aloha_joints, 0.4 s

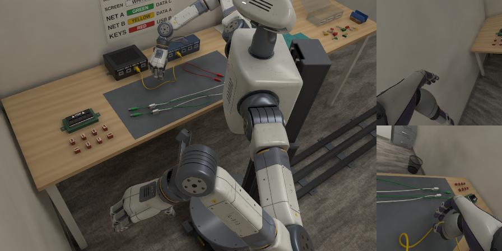R joints 49 93 -79 107 -55 45 101, 371 -407 81, 0 0 -100, 37 93 0, 11, tips 15 34 124, 23 59 125, 6 60 125, -10 40 66, -21 39 60. L joints -4 81 50 112 87 -101 16, 397 483 429, 0 0 -100, -100 0 0, 96, tips 15 12 123, 21 -106 124, 4 -106 125, -13 -107 122, -28 -104 102. Torso joints 711. Base. Camera 344 806 1097, -7 -66 -75, -100 5 4
[-0.071, 1.418, 0.873, 1.957, 1.520, -1.754, 0.271, 1.00, 0.015, 0.012, 0.123, 0.021, -0.106, 0.124, 0.004, -0.106, 0.125, -0.013, -0.107, 0.122, -0.028, -0.104, 0.102, 0.862, 1.629, -1.378, 1.867, -0.956, 0.791, 1.760, 0.11, 0.015, 0.034, 0.124, 0.023, 0.059, 0.125, 0.006, 0.060, 0.125, -0.010, 0.040, 0.066, -0.021, 0.039, 0.060, 0.711, 0.000, 0.000, 0.000]

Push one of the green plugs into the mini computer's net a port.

[-0.071, 1.418, 0.873, 1.956, 1.520, -1.753, 0.270, 1.00, 0.015, 0.012, 0.123, 0.021, -0.106, 0.124, 0.004, -0.106, 0.125, -0.013, -0.107, 0.122, -0.028, -0.104, 0.102, 0.993, 1.337, -1.372, 1.817, -1.148, 0.955, 1.879, 0.11, 0.014, 0.034, 0.124, 0.023, 0.059, 0.125, 0.006, 0.060, 0.125, -0.010, 0.040, 0.066, -0.021, 0.039, 0.060, 0.711, 0.000, 0.000, 0.000]
